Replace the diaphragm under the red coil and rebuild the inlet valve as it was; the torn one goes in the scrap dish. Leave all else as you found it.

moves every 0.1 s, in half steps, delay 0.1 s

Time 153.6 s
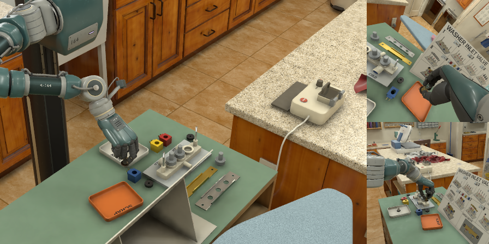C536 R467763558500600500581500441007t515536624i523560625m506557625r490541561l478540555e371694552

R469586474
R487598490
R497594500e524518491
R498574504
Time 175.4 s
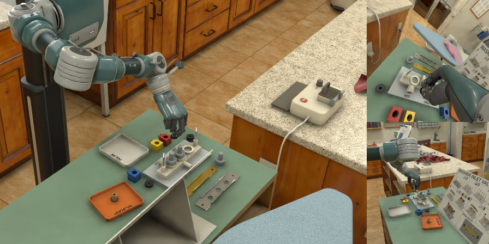C536 R507771605500600500571500429005t515536624i524554626m506557625r490542558l478541553e438692565

R533534500500482500500
R511540501502488499500
R501534502500494497500t501506498i499496499
R498520501t501505498m500497499
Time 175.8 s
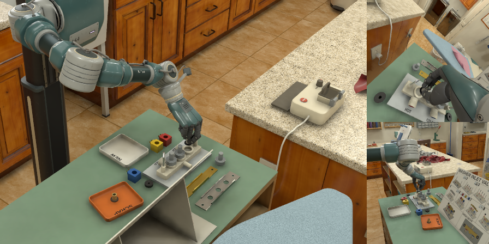C536 R516776604499600500580501440005t515536624i524554625m506557625r490542558l478541553e440695566

R498510504r500500501
R501502504500500500500t501505499l501500501
Ri499497499m500498499
R500498503
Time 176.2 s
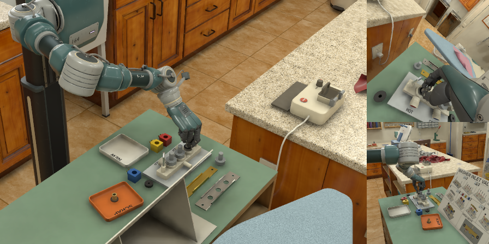C536 R516779604500600500580500440005t515535624i524554625m506556625r490542559l478541553e440697566

hold
hold
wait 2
R500500503498500497500
R500504503495500491500
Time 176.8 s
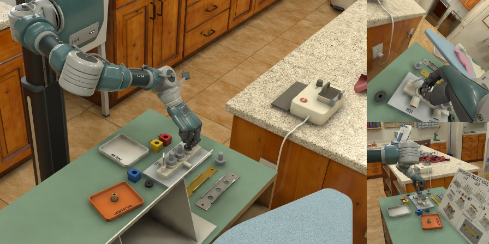C536 R516779604500600500580500440005t515535625i524554626m506557625r490542559l479541554e440697566

R497508502495500491500
R497510502
R498510504499500498500
R501512504499500498500
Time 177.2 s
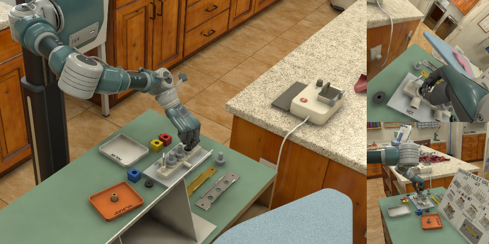C536 R516781604505600498580494440005t515535625i524554626m506557625r490542559l479541554e439699566

R500512503e505504503
R498512501
R500508503
R500504503
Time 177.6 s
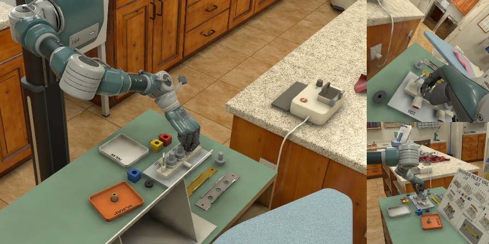C536 R516783604506600497580494441005t515535625i524554626m506557625r490542559l479541554e440700566

hold
Rt501507498i499496499m500497499
Rl500500499
Ri499495498r500500499
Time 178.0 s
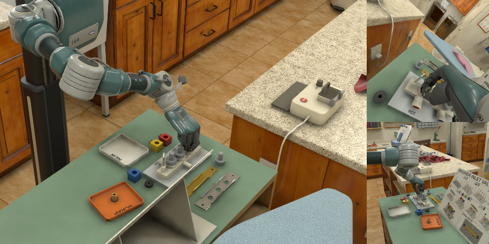C536 R516783604506600497580494441005t515535624i524554626m506557625r490542559l479541554e440700566

hold
hold
R500500503
hold
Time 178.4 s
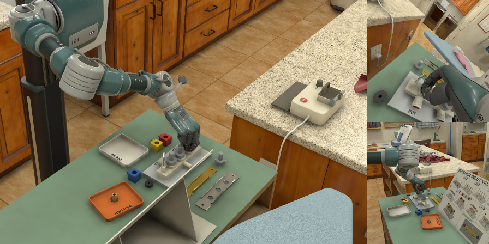C536 R516783604506600497580494441005t515535624i524553625m506557625r490542558l478541553e440700566

hold
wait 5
Rt502506498i499497499r500500499
Rt501503499i499499499m500499499
Rt500499500i500501500m500501500r500500501
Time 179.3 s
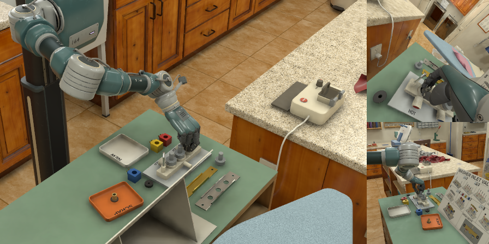C536 R516783604506600497580494440005t515535624i524553625m506557625r490542558l478541553e440700566

R500498503i500501500r500500501
Rt500498500i500501500m500502500
Rt500497500i500502500m500502500
Rt500495500i500505500m500505500
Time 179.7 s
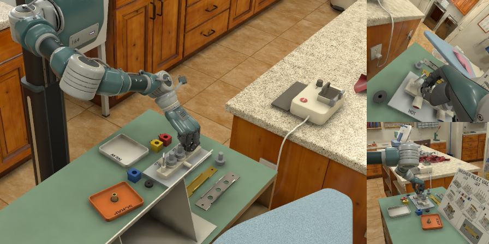C536 R516783604506600497580494440008t515534624i524555625m506558625r490542558l478541553e440700566

Ri500508500r500500502l500499503
Rt500498500r499500503l500499504
Rr499501504
Rr500500502l500500503
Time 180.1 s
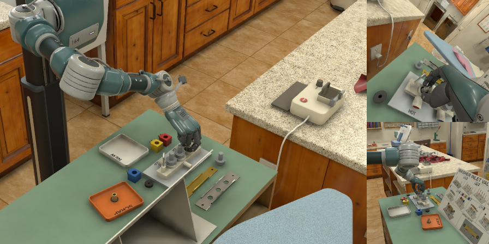C536 R516783604506600497580494440018t514529624i524562625m506563625r490542560l478540555e440700566

R500488503r500500502
R500472503r500500502
R501440502r500500502l501500501
R503410500t500499500i499501500m500502500r500499501l501500501e489446496
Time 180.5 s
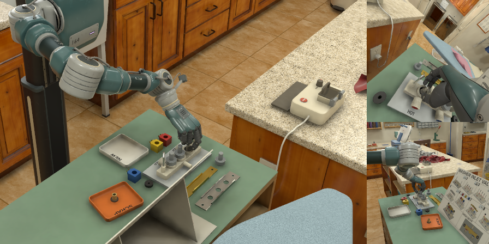C536 R516780604506600497580494440019t515530624i524564625m506563625r490542563l478540558e440698566

R524402499t500493500i499507500m500508500r500499501e494438502
R550418496500500503500t500489500i500511500m500512500l500499501e512452516
R582450494502500506500i500510500r500499501e532478528
R604480489503500508500e554504542
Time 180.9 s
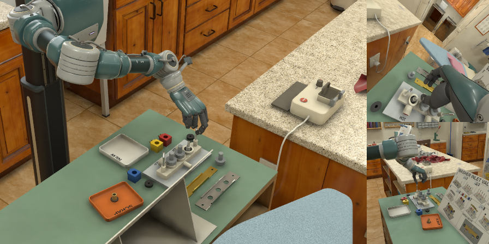C536 R521763603505600497580494440031t514524624i524570625m506570625r490541565l479539559e439688567

R598520489503500508500r500499501e555526543
R579550491e551542541
R547576496501500502500
R517590499
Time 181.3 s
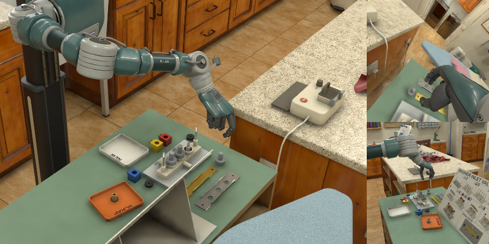C536 R541765601500600500580500440042t514519624i524575625m506575625r490540566l478539560e450691576

R501582502
R497558502
R498530504
R498514504
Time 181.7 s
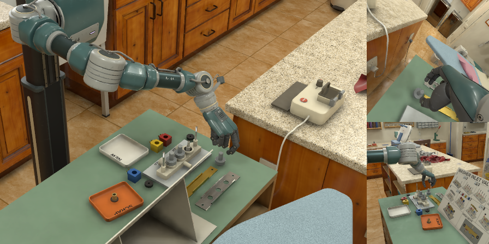C536 R543780600500600500580500440042t514519624i524575625m506575625r490540566l478539560e453702578

hold
hold
hold
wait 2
R498510501e502504503
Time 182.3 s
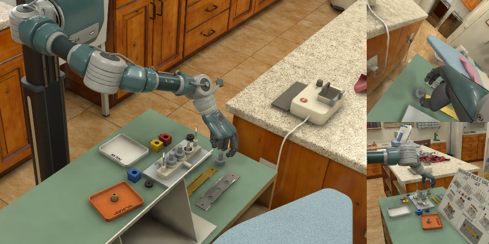C536 R543782600500600500580500440042t514519624i524575625m506575625r490540566l478539560e453703578

R497524500e505508506
R496538501
R497544502
R497540502
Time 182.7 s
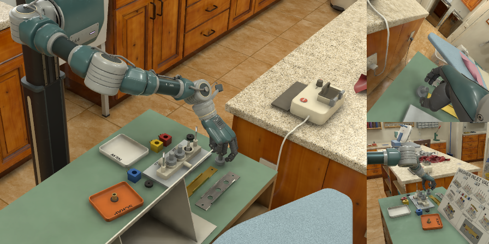C536 R543788600500600500580500440042t514519624i524575625m506575625r490540566l478539560e454704579

R500524503
R500510503
hold
hold
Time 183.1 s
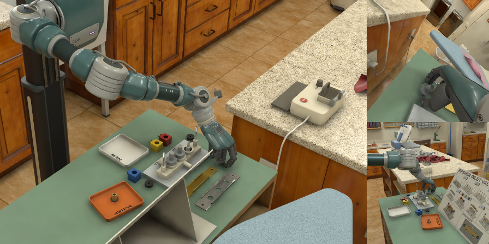C536 R543793600500600500580500440042t514519624i524575625m506575625r490540566l478539560e454709580

Rt501503500i500497500m500497500
Rt501506500i500495500m500495500
Ri500495500m500495500
Rt500504500i500495500m500495500
Rt500504500i500495500m500495500
Ri500495500m500495500
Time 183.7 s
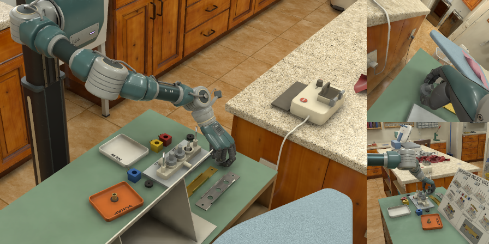C536 R543793600500600500580500440031t515524624i524570625m506570625r490540566l478539560e454709580

Rt500499500i500495500m500500499
Rt500505499i500498499m500498499
Rt501510498i499497499m500496498r500500497l501501498
Rt501512498m500495499
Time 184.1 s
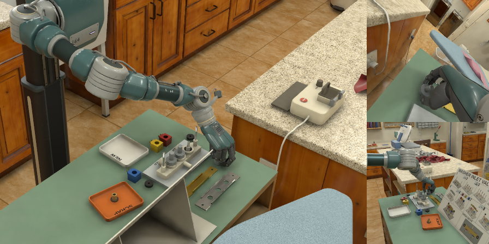C536 R543792600500600500580500440029t515523625i524566626m506568625r490540566l478539560e454709580

R500496503t501508498m500496499r500500497l501501497
R500482503t500509498m500495499r500500497l501500497
R500462503i500496499
R500428503t500508498r500500497l500500498e494454489
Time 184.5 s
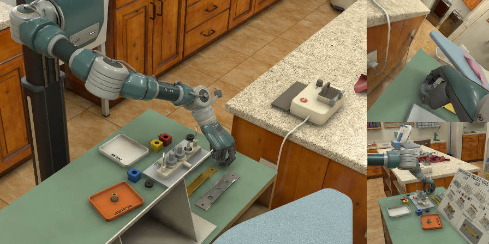C536 R543791600500600500580500440027t515525624i523567626m506568625r490540562l479540556e454708580

R498402501m500495498r500500497l500500498e490440485
R491388502e484432482
R477392506t501510498i499496499m500494498r500501497l500501498e475436479
R445414511t501512498i499495499l500501498e462444469
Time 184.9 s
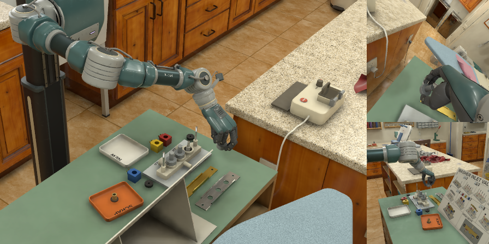C536 R542773600500600500580500440027t515525624i524567625m506568625r490540559l479540554e452696577

R416446516t501513497e451458460
R400476518m500494498r500501499l500501499e448474460
R402498519l500501499e451486464
R429528513e467506475
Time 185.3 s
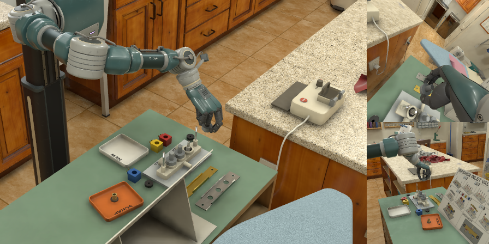C536 R527760602501600500580499440027t515526624i524567625m506568625r490541557l478541552e442687569

R459552510t501512497i499494498r499501499e491528489
R482558506e501534494
R495544504e504526499
R500526503e502514499
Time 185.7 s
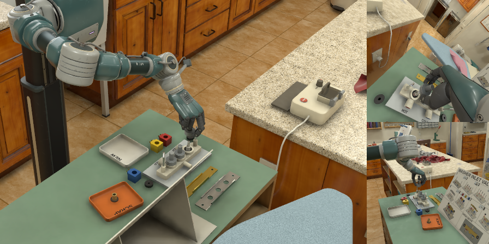C536 R516769604500600500580500440027t515526624i524567625m507568625r490542556l478542551e438690566

R498510504
R498502504
hold
hold
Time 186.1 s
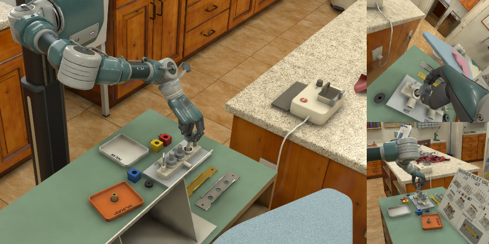C536 R516772604500600500580500440027t515526624i524567625m507568625r490542556l478542551e439692566

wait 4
R500502503498500501500
R500506503496500501500
R498510504494500502500
R498510504
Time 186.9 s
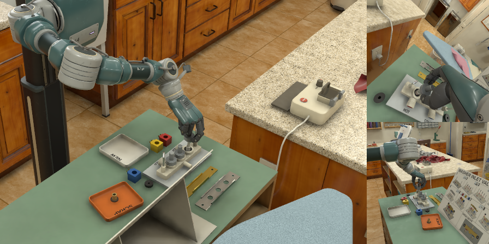C536 R516773604499600499580500440027t515526624i524567625m507568625r490542556l478542551e440692566

R500512503
R500512503498500501500
R500512503
R500512503i500495499m499493497r500501500
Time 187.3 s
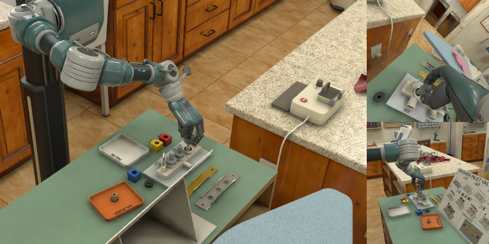C536 R516775604498600497580499440027t515526624i524567625m507568625r490542556l478542551e441694567

R500512503
R500510503
R500510503
R500510503
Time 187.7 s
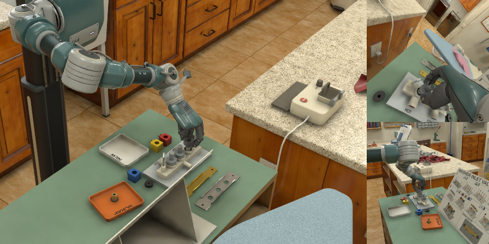C536 R516778604498600497580500440027t515526624i524567625m506568625r490543556l478542551e441695567

R498510504
R498512504
R500512503
R500510503
